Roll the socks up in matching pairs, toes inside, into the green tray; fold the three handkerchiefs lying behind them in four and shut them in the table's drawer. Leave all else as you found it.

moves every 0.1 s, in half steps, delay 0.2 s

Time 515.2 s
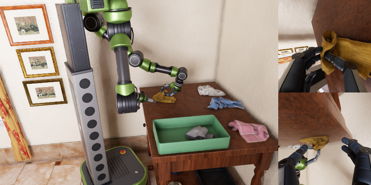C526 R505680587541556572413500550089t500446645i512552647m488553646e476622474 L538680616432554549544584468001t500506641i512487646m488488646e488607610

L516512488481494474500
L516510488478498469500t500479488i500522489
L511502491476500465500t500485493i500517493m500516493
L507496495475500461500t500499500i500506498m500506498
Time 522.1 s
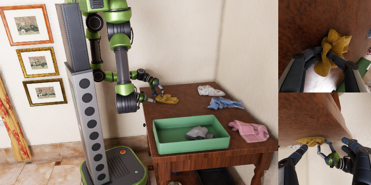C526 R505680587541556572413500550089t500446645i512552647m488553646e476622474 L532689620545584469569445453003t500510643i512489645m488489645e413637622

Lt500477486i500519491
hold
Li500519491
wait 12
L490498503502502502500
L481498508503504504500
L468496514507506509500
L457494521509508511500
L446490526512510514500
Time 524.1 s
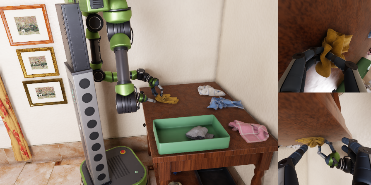C526 R505680587541556572413500550089t500446645i512552647m488553646e476622474 L531689620544584469569447452001t500508642i512491644m488491644e413637621

L438490531514512516500
L434488530514512518500
L436488530514512520500
L451488520514510520500
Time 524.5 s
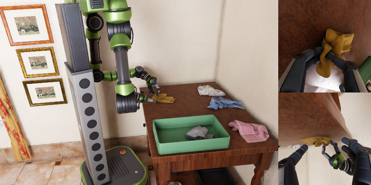C526 R505680587541556572413500550089t500446645i512552647m488553646e476622474 L524688623537589472570454446000t500508642i512491644m488491644e410637620

L470488512516508520500
L487486505518504520500
L498486500518500520500
L502484498518498520500
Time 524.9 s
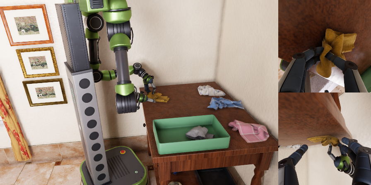C526 R505680587541556572413500550089t500446645i512552647m488553646e476622474 L515686627526594477571465439000t500508642i512491644m488491645e408637619

L504484497518498520500t500478487
L504484497518498520500
L507484495516500518500
L507486495516498518500
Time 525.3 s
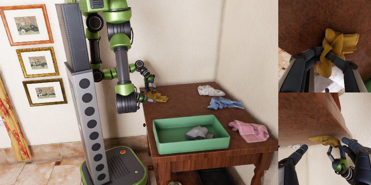C526 R505680587541556572413500550089t500446645i512552647m488553646e476622474 L515684627516598486574479436000t500508641i512490645m488491645e411637621

L507486493516498518500
L509486493518498520500
L509486493518498520500
L511486491516498520500
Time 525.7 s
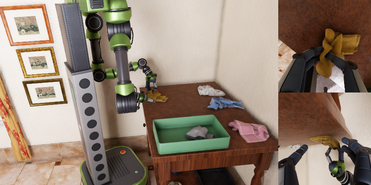C526 R505680587541556572413500550089t500446645i512552647m488553646e476622474 L516682627506600495576493435000t500508641i512490645m488491645e416637623

L511486491516496520500
L513486490516496520500
L513486490518498520500
L513488490518498520500
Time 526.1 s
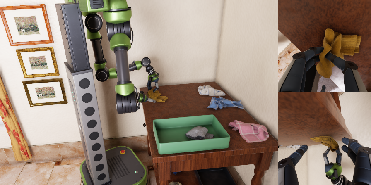C526 R505680587541556572413500550089t500446645i512552647m488553646e476622474 L518680626495600504577507436000t500507641i512490645m488490645e423637624

L515490490516498520500i500520490
L515490490516496520500
L515492490516496520500
L515492490516496520500
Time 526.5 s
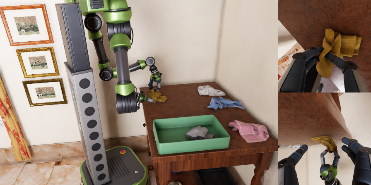C526 R505680587541556572413500550089t500446645i512552647m488553646e476622474 L520679624484598513576521439000t500507641i512490645m488490645e431637624

L516492488516498520500
L516492488516498520500
L516494488516498520500
L518494488516496520500
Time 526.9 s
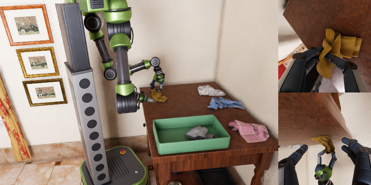C526 R505680587541556572413500550089t500446645i512552647m488553646e476622474 L522678623473594521574534442000t500507641i512490645m488490645e440635623

L520496488516496520500
L520496486516496520500
L518498486516498520500
L518500486516498520500
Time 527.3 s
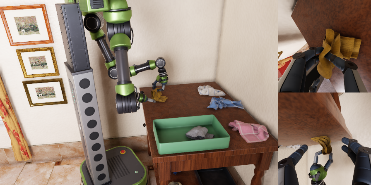C526 R505680587541556572413500550089t500446645i512552647m488553646e476622474 L525677621462588528571547447000t500507641i512490645m488490645e449633621

L518502486516498520500
L520502486516496520500
L520502486516496520500
L522502487514496520500
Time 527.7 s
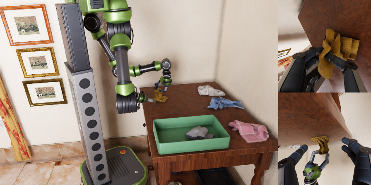C526 R505680587541556572413500550089t500446645i512552647m488553646e476622474 L528677619452581535565559453000t500507641i512490645m488490645e458629619

L522502487514496520500
L524504485514498520500
L524506485514498520500
L524508485514498520500
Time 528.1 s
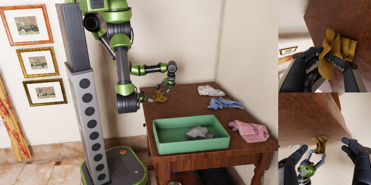C526 R505680587541556572413500550089t500446645i512552647m488553646e476622474 L531677617443572540559570459000t500506641i512490645m488490645e467624616

L522510485514498520500
L520508486512498516500
L513506490509498511500
L509504493505500507500
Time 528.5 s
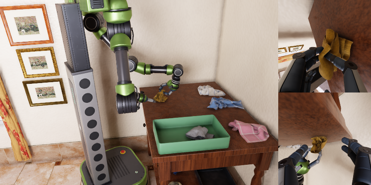C526 R505680587541556572413500550089t500446645i512552647m488553646e476622474 L535678615435562544551579465000t500506641i512490645m488490645e479616612

hold
hold
hold
hold
